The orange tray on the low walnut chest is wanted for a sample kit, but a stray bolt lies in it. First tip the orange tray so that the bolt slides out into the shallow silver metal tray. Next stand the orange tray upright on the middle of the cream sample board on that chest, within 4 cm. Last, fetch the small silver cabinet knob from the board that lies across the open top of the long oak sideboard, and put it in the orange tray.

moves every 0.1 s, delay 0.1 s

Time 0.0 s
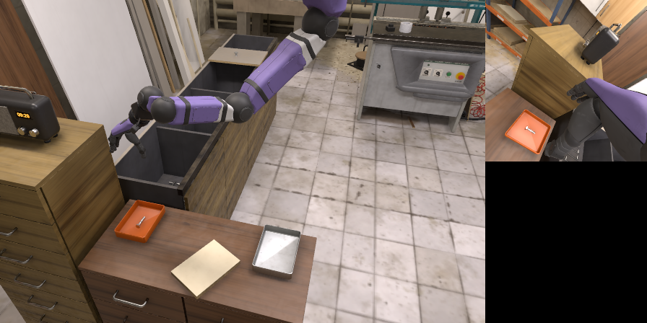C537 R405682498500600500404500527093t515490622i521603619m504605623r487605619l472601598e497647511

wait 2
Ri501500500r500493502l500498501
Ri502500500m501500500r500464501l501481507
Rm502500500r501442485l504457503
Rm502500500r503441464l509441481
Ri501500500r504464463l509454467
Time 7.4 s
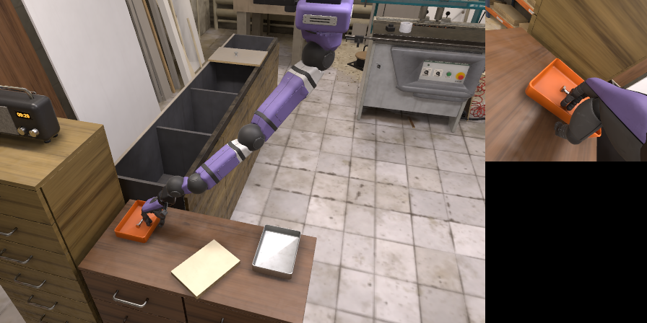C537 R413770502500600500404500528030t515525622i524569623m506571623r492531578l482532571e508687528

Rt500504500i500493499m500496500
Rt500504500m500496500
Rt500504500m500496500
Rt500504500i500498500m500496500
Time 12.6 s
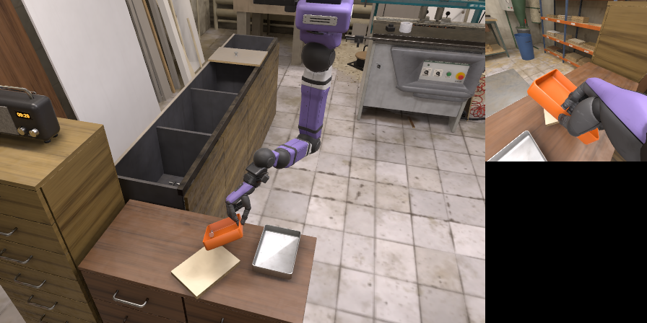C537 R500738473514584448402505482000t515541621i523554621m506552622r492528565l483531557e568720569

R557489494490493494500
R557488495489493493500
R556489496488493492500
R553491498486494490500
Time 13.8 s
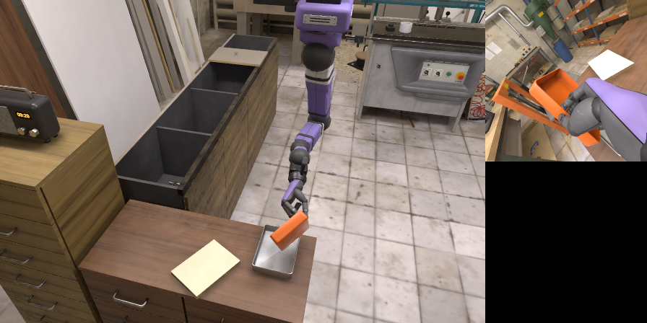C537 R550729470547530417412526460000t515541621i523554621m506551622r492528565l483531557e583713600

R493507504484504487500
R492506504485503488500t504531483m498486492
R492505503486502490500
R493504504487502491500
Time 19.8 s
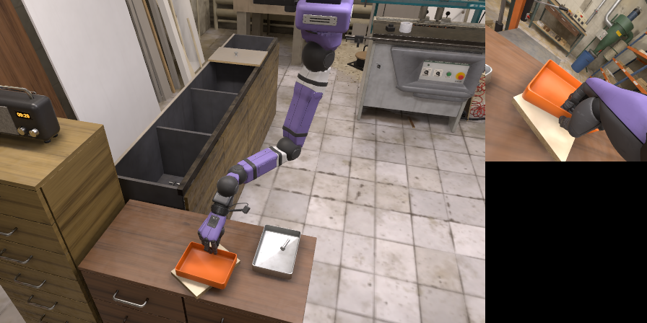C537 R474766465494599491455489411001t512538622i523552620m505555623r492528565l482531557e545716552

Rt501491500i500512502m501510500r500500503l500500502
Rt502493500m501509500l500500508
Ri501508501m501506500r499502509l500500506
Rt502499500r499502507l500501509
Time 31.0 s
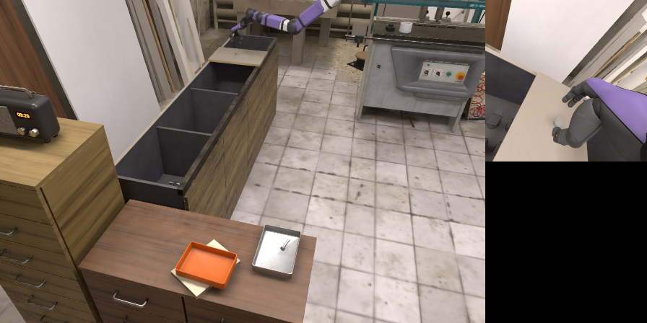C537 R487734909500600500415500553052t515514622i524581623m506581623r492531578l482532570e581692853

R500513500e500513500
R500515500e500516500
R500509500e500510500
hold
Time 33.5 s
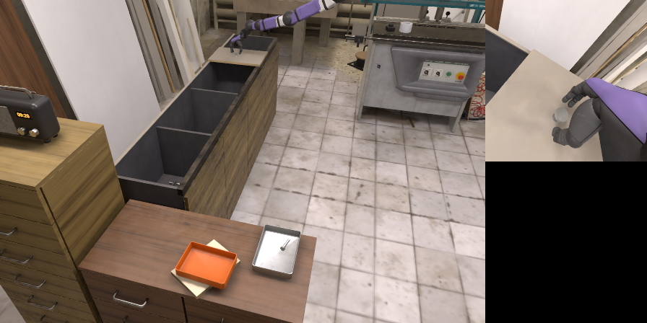C537 R486759922500600500415500552052t515514622i524581623m506581623r492531578l482532570e575682863

Rt500504500i500495500m500495500
Rt500512500i500487500m500488500
Ri500487500m500488500
Ri500489500m500488500
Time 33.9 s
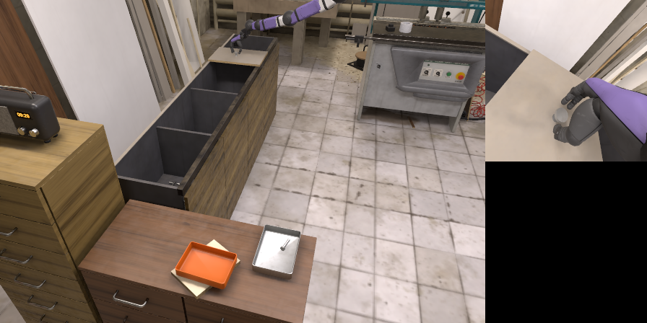C537 R486758922500600500415500552036t515522622i524572623m506572623r492531578l482532570e575682863

Rt500505500i500496500m500494500
Rt500502500i500496500m500496500
Rt500501499i500498500m500499499
Rt501506498i499496499m500497498r500499496l501500498
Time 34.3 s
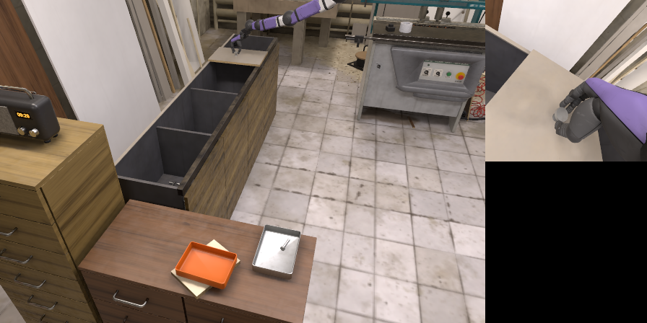C537 R486758922500600500415500552025t515526622i524566623m506564623r492531578l482532570e575682863

R500499500t501508497i499496499m500496498l502499496
R500491500t501509498i499495499m500495499r500499496
R500480500i499494499r500499496l502499496
R500470500r500499496l501499496
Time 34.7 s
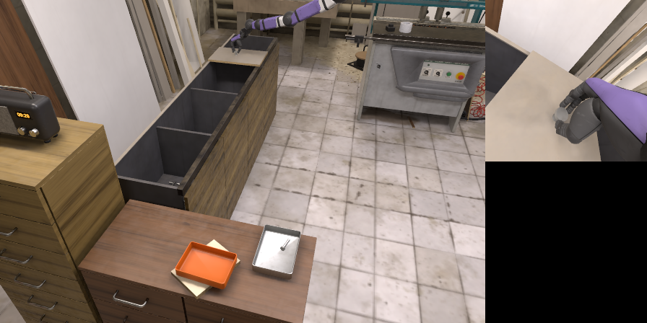C537 R486756922500600500415500552023t515527622i524566623m506563622r492530575l483531566e575683863

R500465500r500499496l501499496
R500467500r500499496l501499496
R500476500r500499496
R500487500r500499496l500500498
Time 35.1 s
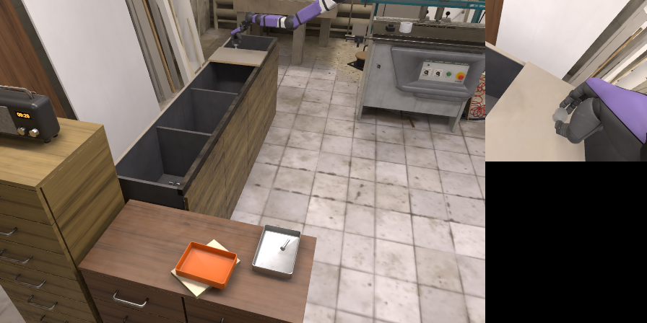C537 R486743922500600501415500553022t515526622i524565623m506562623r492529570l484530561e578687861

Rr500499496
hold
Rr500500496l501501499
hold
B500502500
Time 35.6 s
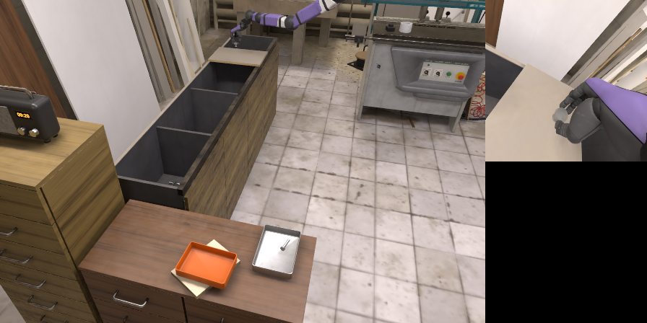C537 R486741922500600500415500552022t515526622i524565623m506562623r492528566l483530558e578687861

Rl500501499 B500506500
B500510500
B500514500
Rr499501498 B500518500
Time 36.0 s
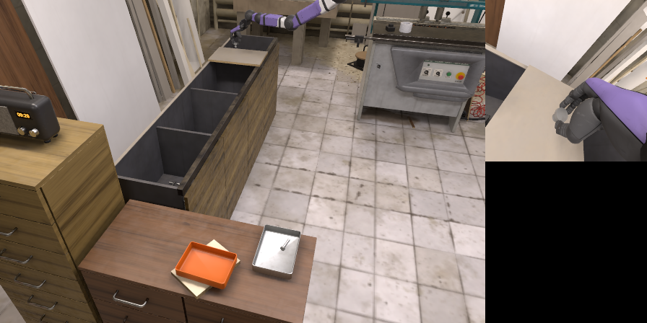C537 R485741919500600500415500552022t515526622i524565623m506562623r492528565l483531556e577687859

B500523500
B501527500
B501531500
B501534500
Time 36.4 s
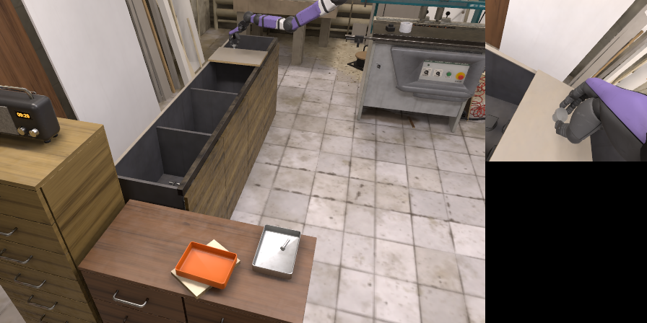C537 R482741910500600500415500552022t515526622i524565623m506562623r492529564l483531556e575687851

B500538500
B501542500
B501546500
B501549500
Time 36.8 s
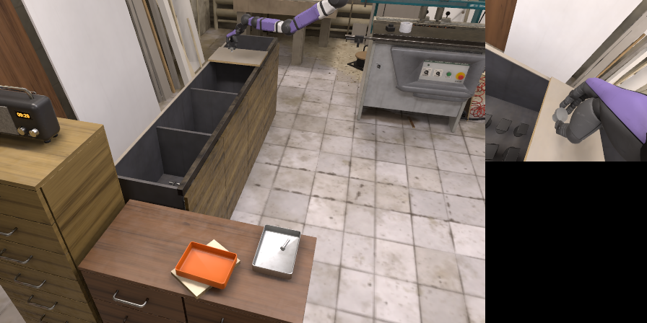C537 R478741894500600500415500552022t515526622i524565623m506562623r492529564l483531556e571687836

B501552501
B501555501
B501559500
B501562500
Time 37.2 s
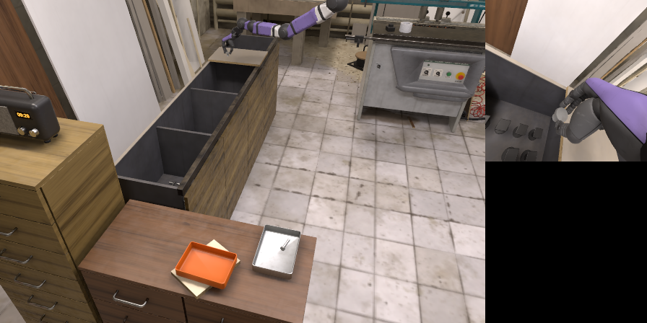C537 R472741873500600500415500552022t515526622i524565623m506562623r492529564l483531556e565687816

B502564500
B502566500
B501569500
B501571500
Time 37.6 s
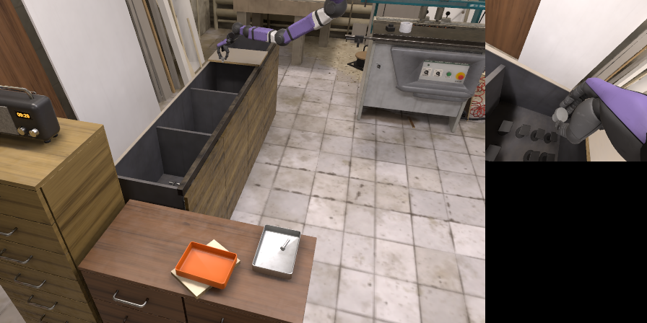C537 R464741848500600500415500552022t515526622i524565623m506562623r492529564l483531556e558687790

B502573500
B502574500
B501576501
B501577501
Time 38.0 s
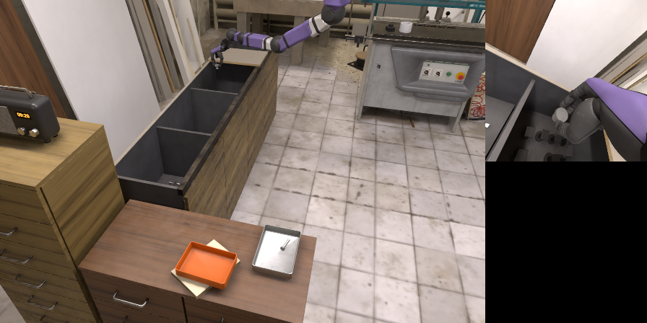C537 R456741818500600500415500552022t515526622i524565623m506562623r492529564l483531556e550687762

B502579500
B502579500
Rt500508498i500495499r500500499 B502580500
B502580500
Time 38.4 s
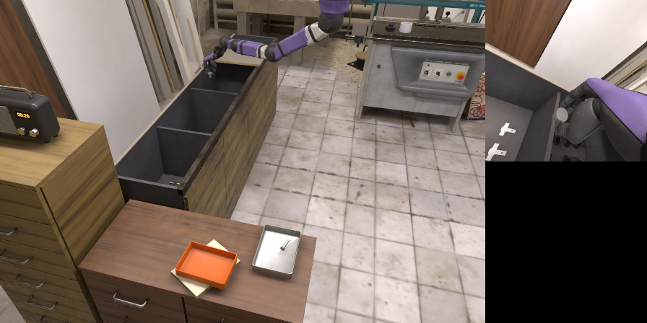C537 R447741787500600500415500552022t515526622i524565623m506562623r492529564l483531556e541687731

B502581500
B502581500
B502580500
B501579500
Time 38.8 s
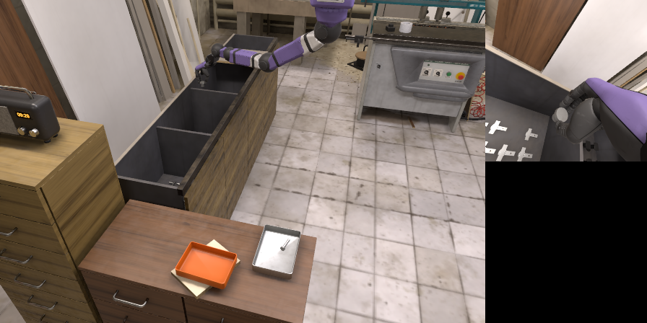C537 R438741755500600500415500552022t515526622i524565623m506562623r492529564l483531556e532687699

B501579501
B502578501
B502577500
B502576500
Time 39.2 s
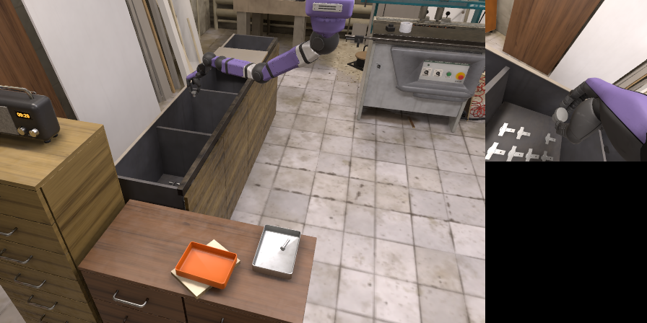C537 R429741723500600500415500552022t515526622i524565623m506562623r492529564l483531556e523687667

B502574500
B502572500
B502570500
B501568500
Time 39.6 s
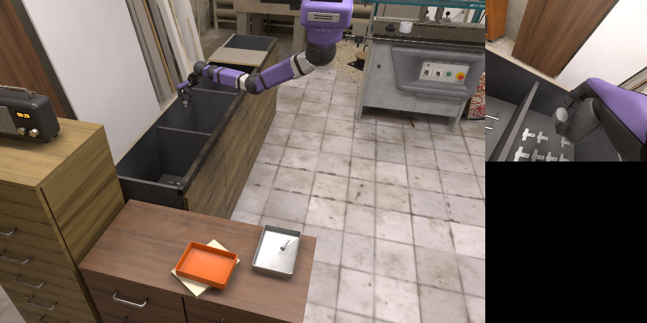C537 R421741695500600500415500552022t515526622i524565623m506562623r492529564l483531556e514687638

B501566501
B502563500
B502560500
B501557500
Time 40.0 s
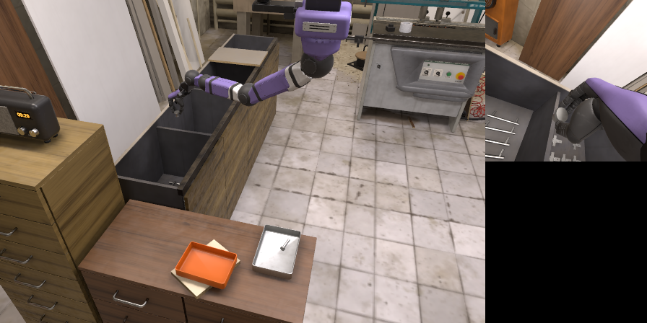C537 R413741668500600500415500552022t515526622i524565623m506562623r492529564l483531556e507687611

B501554500
B502551500
B501548500
B501545501
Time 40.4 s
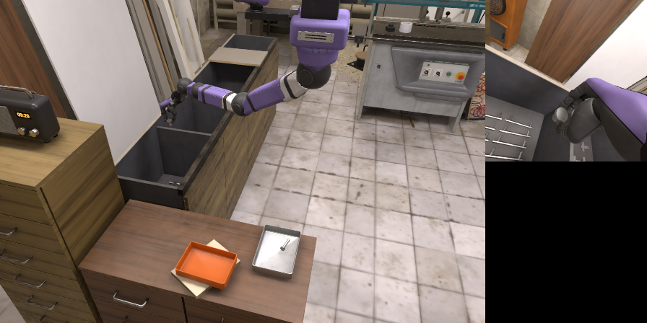C537 R407741647500600500415500552022t515526622i524565623m506562623r492529564l483531556e500687590

B501541500
B501537500
B501533500
B501529500
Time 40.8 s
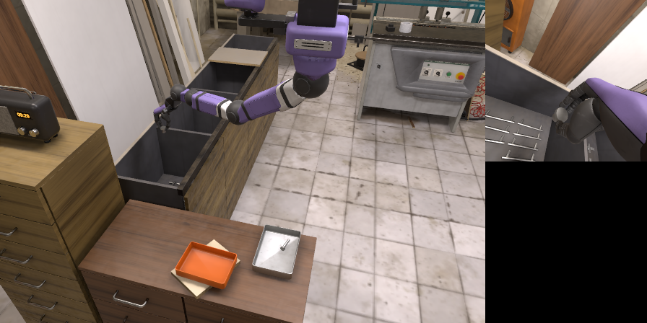C537 R403741631500600500415500552022t515526622i524565623m506562623r492529564l483531556e496687573

B500525500
B500521500
Rt502508498i499495499 B501516500
B501512500
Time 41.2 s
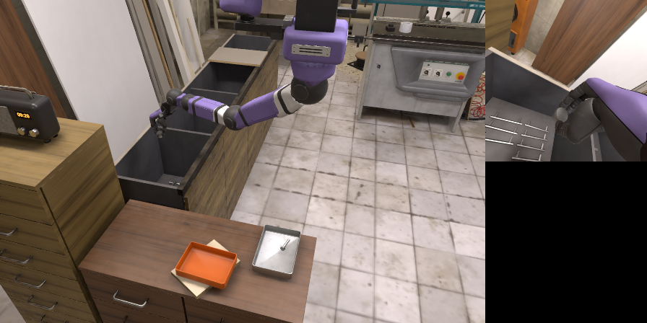C537 R400741622500600500415500552022t515526622i524565623m506562623r492529564l483531556e493687563

B500508500
B500505500
hold
hold
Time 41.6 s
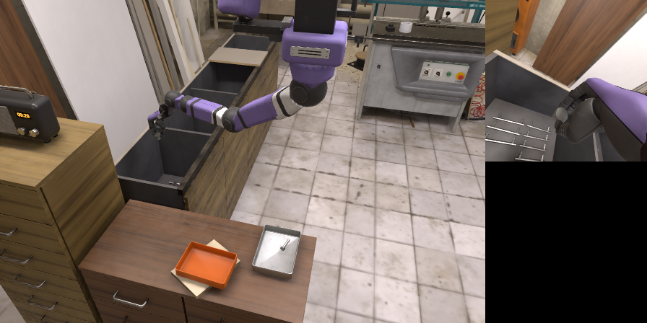C537 R399741619500600500415500552022t516526622i524565623m506562623r492529564l483531556e492687559

hold
hold
R500502489500498500500
R500504477500496501500
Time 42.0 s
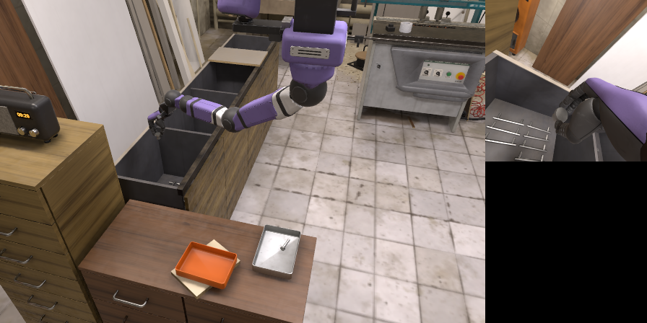C537 R399741619500600500415500552022t516526622i524565623m506562623r492529564l483531556e492687559

R502507462501495501500
R503506455501493501500
R506506447501492501500
R509505445501492502500
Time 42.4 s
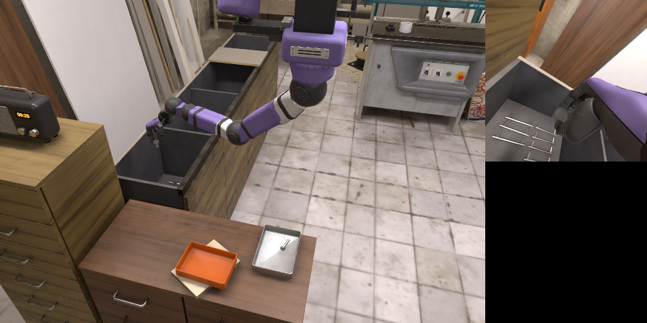C537 R400743603499600502410498544022t516526622i524565623m506562623r492529564l483531556e496697551

R511505442501492502500
R512504443501491501500
R513502444501491501500t500508498
R514502445501492502500
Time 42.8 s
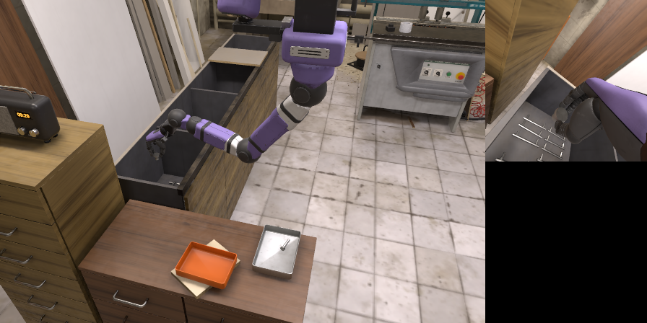C537 R404744580496600504406495533022t516526622i524565623m506562623r492529564l483531556e506709539

R515503444501492502500
R515502444501491502500
R516501444500491501500
R517501445500491501500
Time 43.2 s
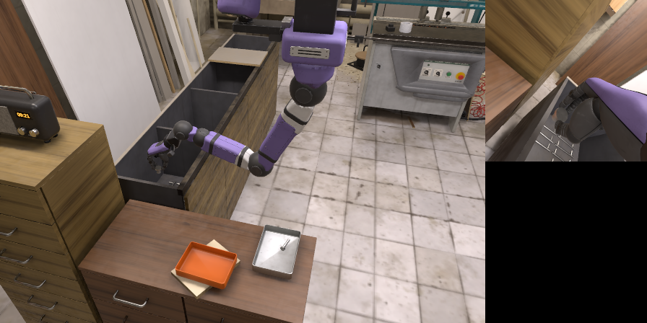C537 R411745557492600505403491521022t515526622i524565623m506562623r492529564l483531556e516717528

R518501445500491502500
R520501446499491502500
R521500446499491502500
R521499447499490501500
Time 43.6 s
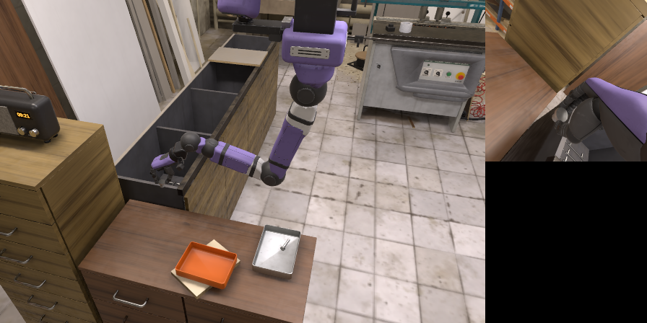C537 R419745535489599504401489509022t515526622i524565623m506562623r492529564l483531556e527722520

R523499446499490501500
R523499448499490502500
R525500447498490502500
R525499448498489501500
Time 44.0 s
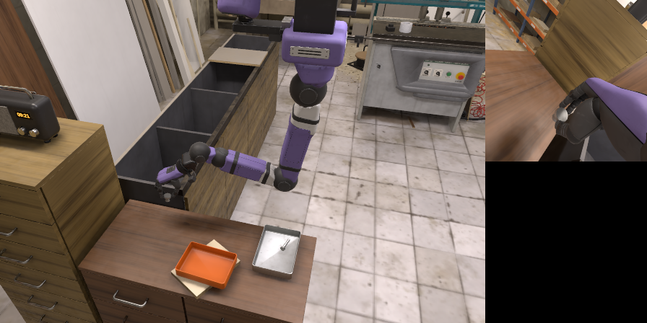C537 R428744513486599501401486495022t515526622i524565623m506562623r492529564l483531556e538724515

R526499449498489501500
R527499449498489501500
R529500449498488500500
R529500449498487500500
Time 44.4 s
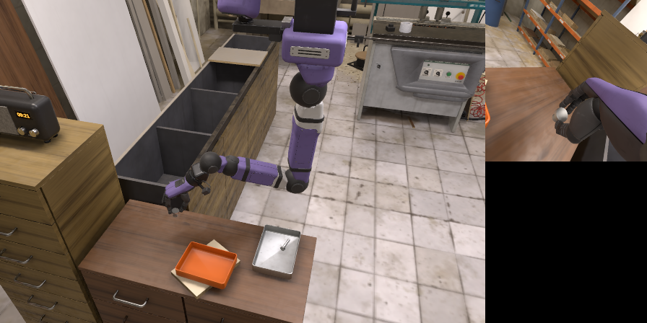C537 R439744492485599497403485480022t515526622i524565623m506562623r492529564l483531556e548725513

R529500450498487500500
R531501450498487500500
R532502451498487499500
R533504452499487499500
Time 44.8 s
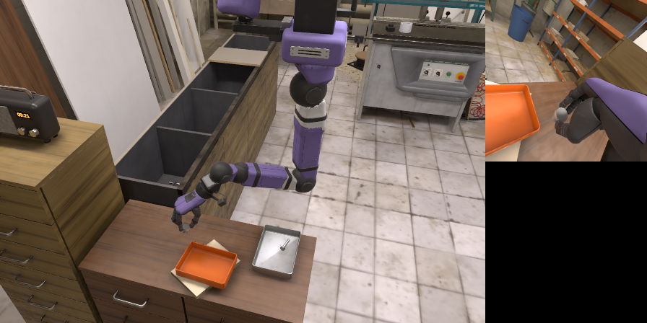C537 R451744472486599492408484463022t515526622i524565623m506562623r492529564l483531556e555725514

R534507454500486498500
R534511456501485497500
R527521465503486495500
R520532474505488494500
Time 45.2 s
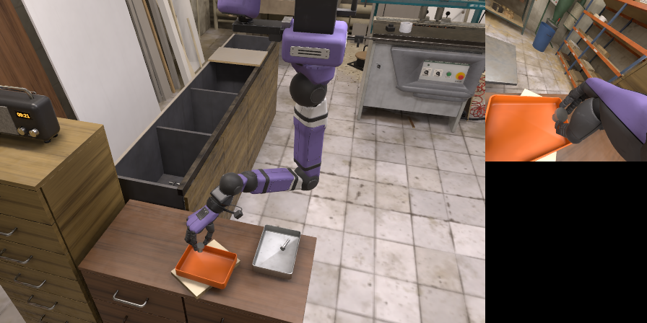C537 R465747453491599491417487446022t515526622i524565623m506562623r492529564l483531556e558725517

R510534487506492495500
R503529495505494496500
R499522501503497497500
R498517502502498498500t500506499i499496499m500498499
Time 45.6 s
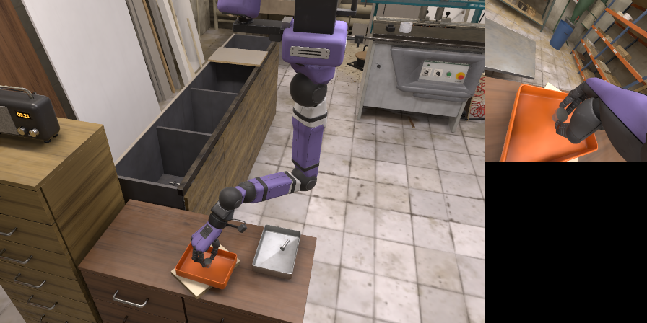C537 R469760449498600498423497436022t515526622i524565623m506562623r492529564l483531556e556725516

R500510502t500502500i500499500m500499500
Rt500499500i500501500m500501500r500500501
Rt500498500i500502500m500502500r500500501
Rt500497500i500503500m500504500r500500499
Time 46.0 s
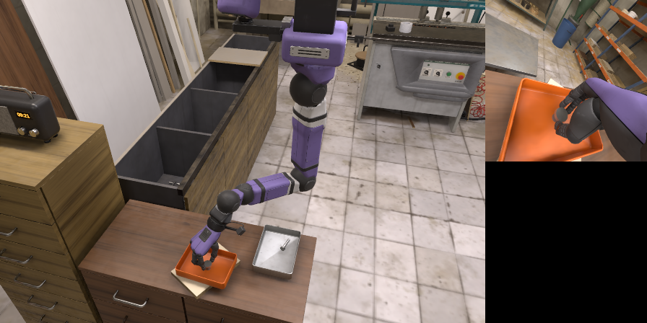C537 R469763449499600499424499435025t515525622i524566623m506563623r492529564l483531556e555725515

R500501500t500496500i500504500m500505500r500500499
Rt500494500i500509500m500511500r500501506l500500506
Rt500496500l500500509
Rt500498500l499501510
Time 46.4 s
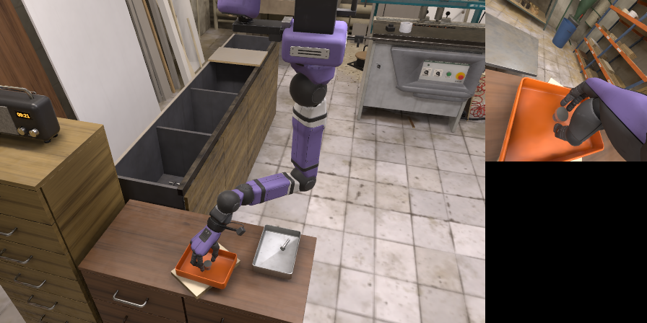C537 R469763449500600499424499435038t515520622i524573623m506572623r492529568l483531560e555725516

Rm500502500r499501503l499501505
Rr499501503l500501504
Rr499501503
Rr500501503
Rr500501503l500501502
hold
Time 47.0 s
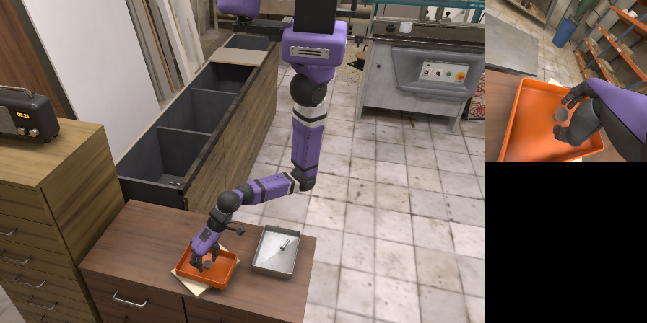C537 R469763449499600499424499435043t515518622i524576623m506575623r492531576l482532568e555725516

R500498500r500500502
R501492501499500502500l501500501
R501483501497500504500l501500502
R502474501495500507500
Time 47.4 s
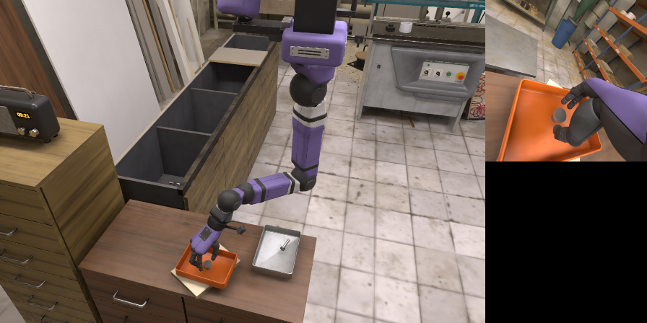C537 R469761450498600498424497435043t515518622i524576623m506576623r492532578l482533570e556725516

R499465499493501509500t500496500i499504500m500505500l500500501
R498459498492501510500t500488500i499512500m500513500
R497456497493501510500t500487500i500512500m500513500
R496459497494500509500i500508500
